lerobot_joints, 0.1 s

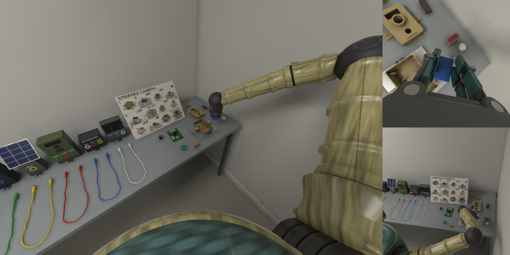R joints 128 45 34 111 64 57 103, 808 -370 115, 51 -30 -81, -51 -86 0, 35. Torso joints 597. Base. Head -14 42. Camera 132 -21 653, 72 -18 -67, -24 -97 0
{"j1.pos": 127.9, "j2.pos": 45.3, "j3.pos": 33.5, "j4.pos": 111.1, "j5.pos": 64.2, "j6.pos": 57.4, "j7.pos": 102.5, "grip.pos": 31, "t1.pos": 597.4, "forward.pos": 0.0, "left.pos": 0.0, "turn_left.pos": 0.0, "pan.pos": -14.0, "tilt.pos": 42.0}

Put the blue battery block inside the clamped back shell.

{"j1.pos": 126.3, "j2.pos": 41.1, "j3.pos": 35.5, "j4.pos": 109.8, "j5.pos": 67.9, "j6.pos": 63.3, "j7.pos": 111.4, "grip.pos": 21, "t1.pos": 597.4, "forward.pos": 0.0, "left.pos": 0.0, "turn_left.pos": 0.0, "pan.pos": -13.9, "tilt.pos": 42.0}
